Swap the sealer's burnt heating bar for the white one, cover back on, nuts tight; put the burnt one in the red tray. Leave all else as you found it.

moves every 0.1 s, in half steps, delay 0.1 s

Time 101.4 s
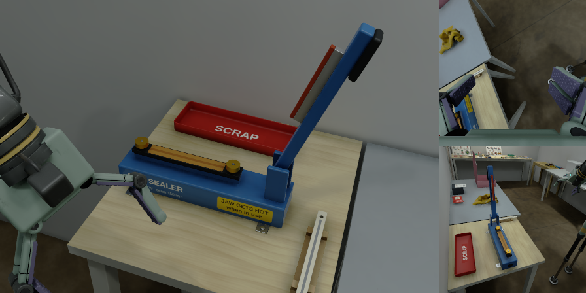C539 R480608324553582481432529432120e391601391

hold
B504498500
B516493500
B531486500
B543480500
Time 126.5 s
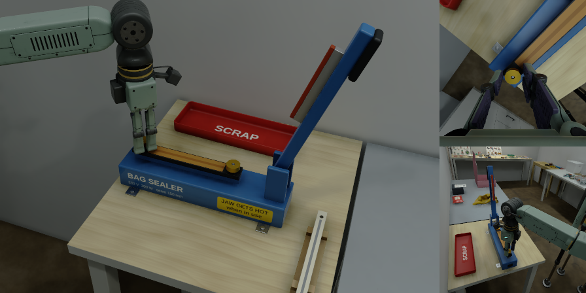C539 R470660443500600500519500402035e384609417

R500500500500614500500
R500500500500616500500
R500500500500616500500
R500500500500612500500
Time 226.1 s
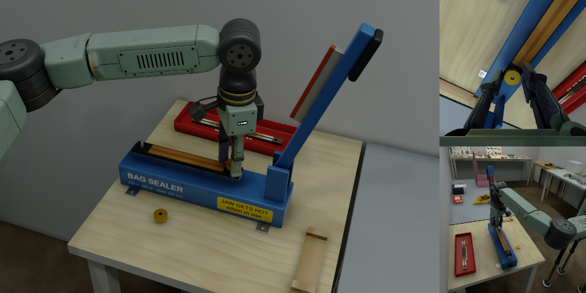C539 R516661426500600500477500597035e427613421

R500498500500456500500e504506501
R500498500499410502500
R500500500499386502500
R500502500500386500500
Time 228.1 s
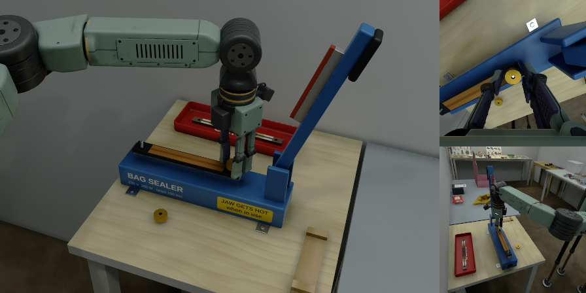C539 R516660426500600500579500439035e426602419

R500500500500388500500
R500500500500386500500
R501500498500388500500
R500500500500386500500
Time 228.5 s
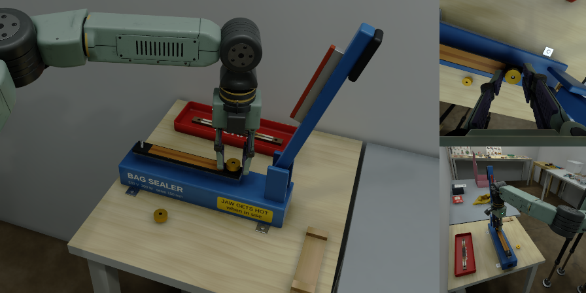C539 R516660426500600500599500516035e426598418

R500498500500386500500
R500498500500388500500
R500500500500388500500
R500500500500392500484
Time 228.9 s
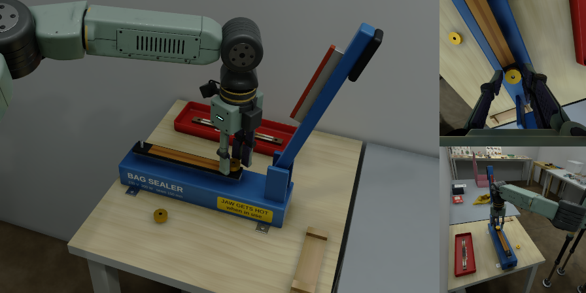C539 R516660426500600500555500583035e427593416

R500500500500432500500
R500500500500472500500
hold
hold
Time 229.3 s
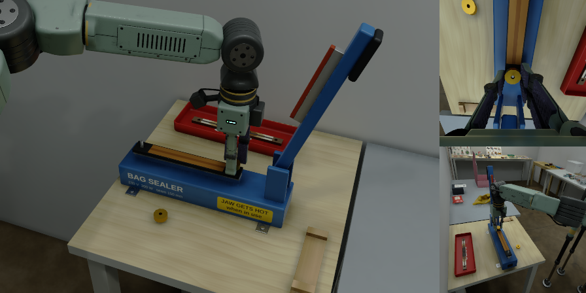C539 R516660426499600500527500596026e427591416

hold
hold
R500500500500546500490
R500500500500590500500
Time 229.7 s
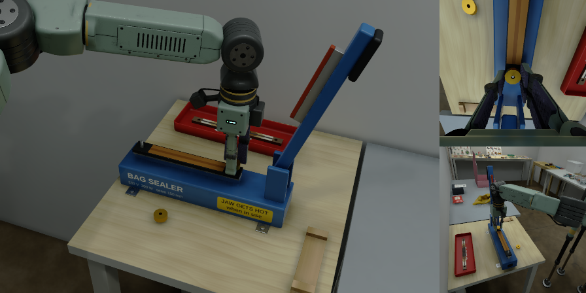C539 R516660426499600500538500592026e427591416

R500500500498610499500
R500500500500612500500
R500500500500612500500
R500500500500614500500
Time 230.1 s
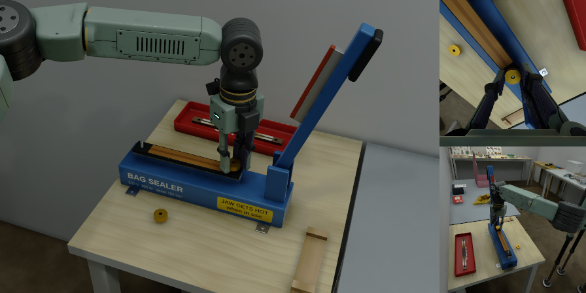C539 R516660426500600500593500536026e426596418

R500500500500612500500
R500500500500614500500
R500500500500612500500
R500500500500614500500
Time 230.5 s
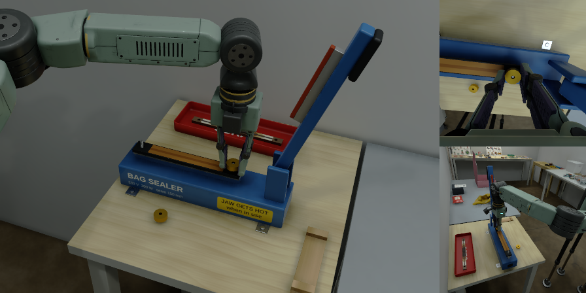C539 R516660426500600500590500457026e426600419

R500500500500614500500
R500500500500614500500
R500500500500614500500
R500500500500614500500e501526506
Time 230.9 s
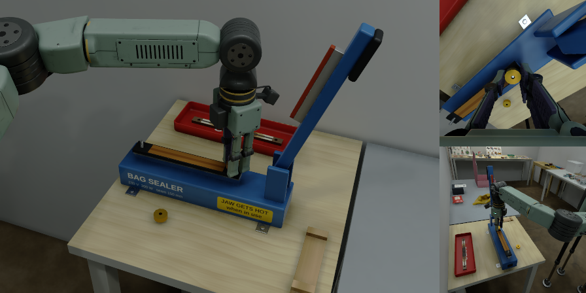C539 R516660426500600500530500405026e426604420

R500500500500612500500
R500500500500614500500
R498500499500614500500
R498500499500614500500
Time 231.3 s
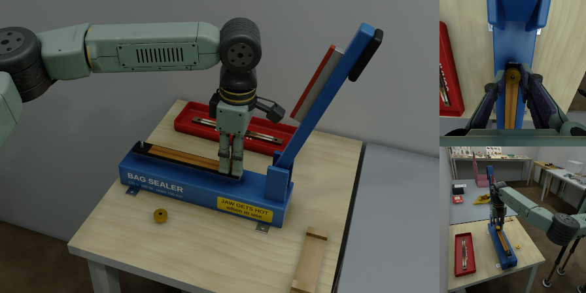C539 R516661426500600500451500413026e426608421

R498500499500612500500
R498500499500614500500
R498500499500614500500
R498500499500614500500
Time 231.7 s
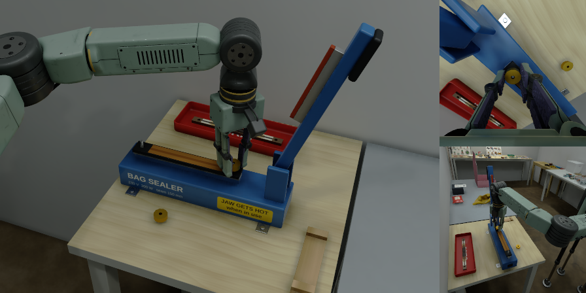C539 R516661426500600500403500476026e427610421

R498500499500614500500
R498500499500614500500
R498500499500614500500
R498500499500614500500
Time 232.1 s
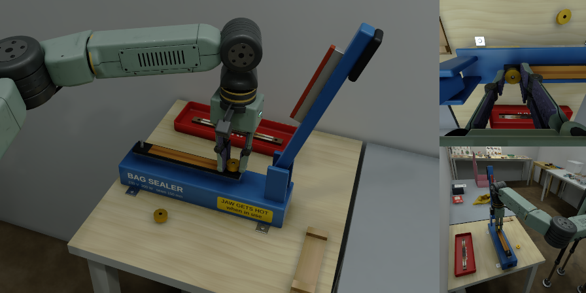C539 R516661426500600500416500554026e427612421

R498500499500614500500
R500500500500608500500
R500500500500568500500
R499500502500528500510
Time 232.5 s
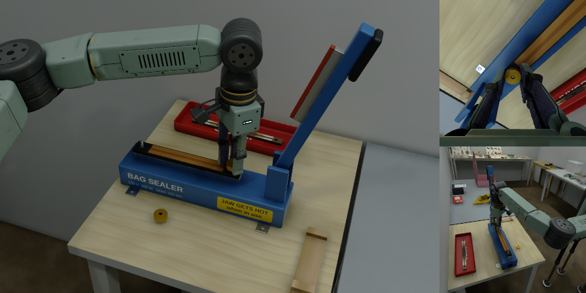C539 R516661426499600500470500595026e427613421

R499500502500506500500
R500500500500502500500
hold
hold
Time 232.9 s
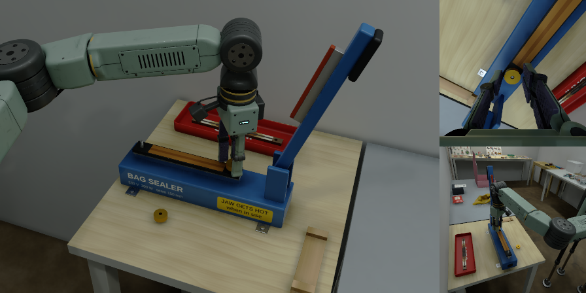C539 R516661426499600500474500596036e427613421

hold
hold
R500500500500454500500
R500500500500408500500
R499500502500388500500e497502500
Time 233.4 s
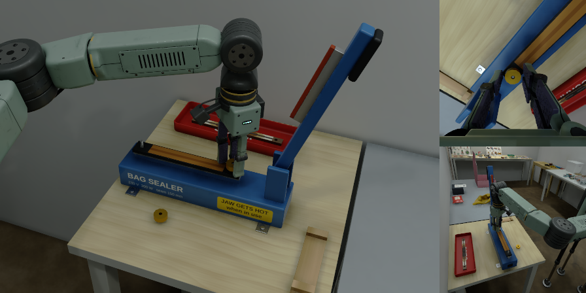C539 R516661426499600500445500584036e427612421

R500500500500384500500
R500500500500384500500
R500500500500386500500
R500500500500384500500
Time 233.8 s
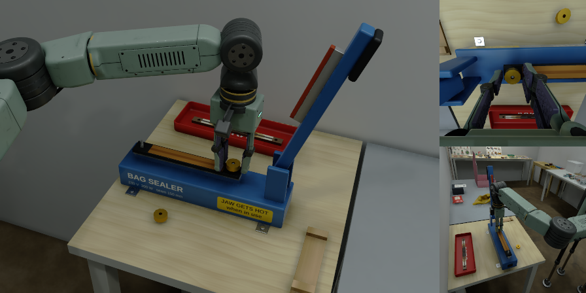C539 R516661426500600500401500517036e427611421

R500500500500386500500
R500500500500388500500
R500500500500386500500
R500500500500386500500
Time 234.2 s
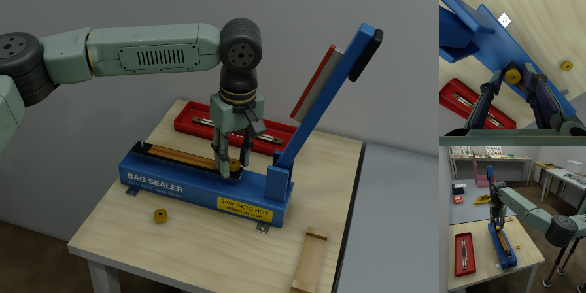C539 R516661426500600500421500439036e427609421

R500500500500386500500
R500500500500388500500
R500500500500388500500
R500500500500386500500
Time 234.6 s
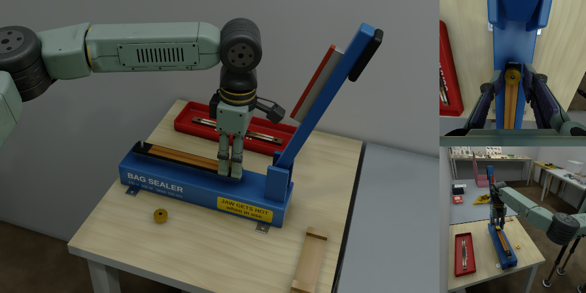C539 R516661426500600500490500400036e426606420

R498500499500384500500
R500498500500388500500
R500498500500388500500
R500500500500388500500
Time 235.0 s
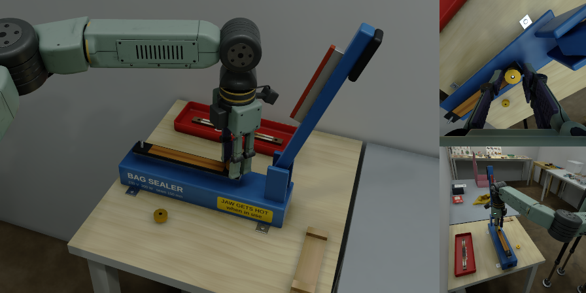C539 R516661426500600500568500426036e426602420

R500500500500388500500e500488497
R500500500500384500500
R500502500500386500500
R500500500500384500500
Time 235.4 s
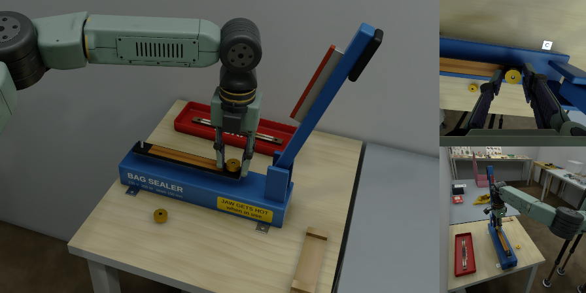C539 R516661426500600500600500500036e426599419

R500498500500388500500
R500500500500384500500
R500500500500384500500
R500500500500388500500
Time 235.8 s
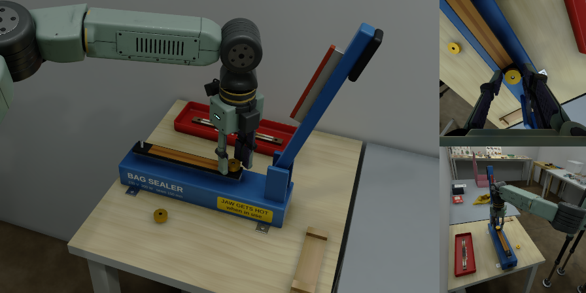C539 R516661426500600500568500573036e426594417

R500498500500396500483
R500500500500430500500
R500500500500472500500
hold
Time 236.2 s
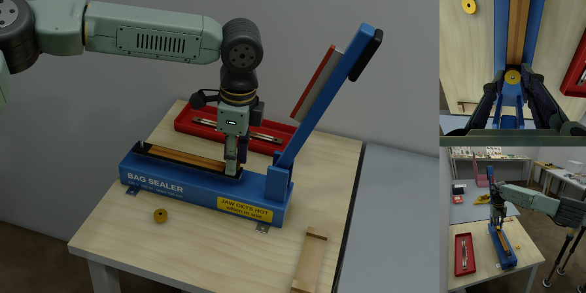C539 R516661426500600500524500597027e427591416

hold
R500500500500546500490
R500500500500590500500
R500500500500610500500
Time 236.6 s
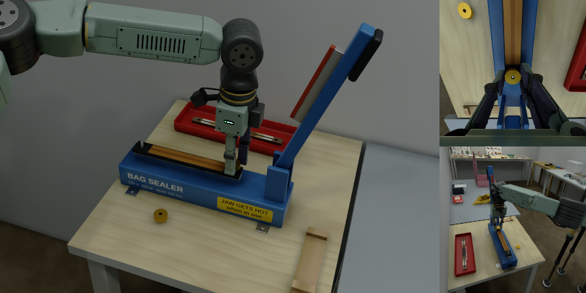C539 R516661426500600500553500585026e427593417

R500500500500612500500
R500500500500616500500e498532510
R500500500500614500500
R500500500500612500500
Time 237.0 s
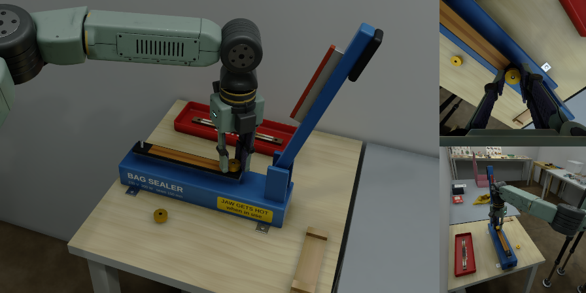C539 R516661426500600500598500520026e426599419

R500500500500614500500
R500500500500614500500
R500500500500612500500
R500500500500614500500
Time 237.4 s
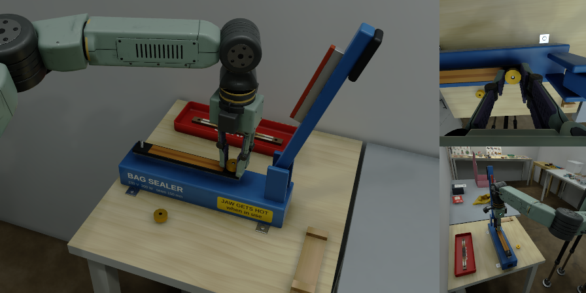C539 R516661426500600500581500442026e426602420

R498500499500614500500
R498500499500614500500
R498500499500616500500
R498500499500614500500
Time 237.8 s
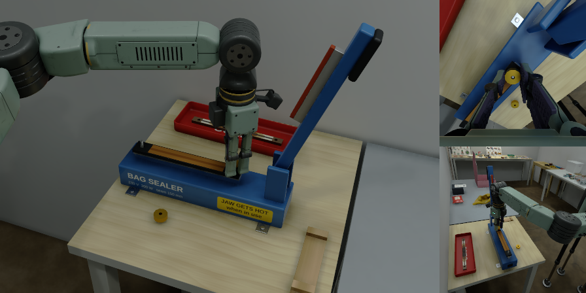C539 R516661426501600500512500401026e426606420

R498500499500612500500
R498500499500612500500
R498500499502614501500
R498502499502616501500
